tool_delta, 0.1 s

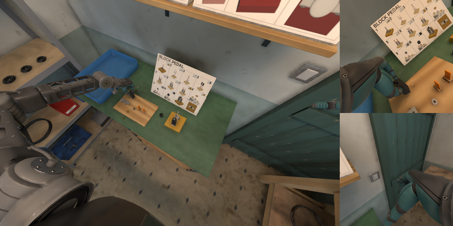R 415 233 134, 0 82 57, 100 0 -1, 96, tips 15 -12 123, 21 106 124, 4 106 125, -13 107 122. L -278 654 489, 0 100 1, -65 0 -76, 9, tips 15 -28 124, 16 -61 126, 7 -44 64, -10 -41 56. Base. Head 31 64. Camera 775, 0 90 44, 100 0 0

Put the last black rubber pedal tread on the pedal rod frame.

R500501500 L553487477499501522491t501485496i501514496m500499500r500500500
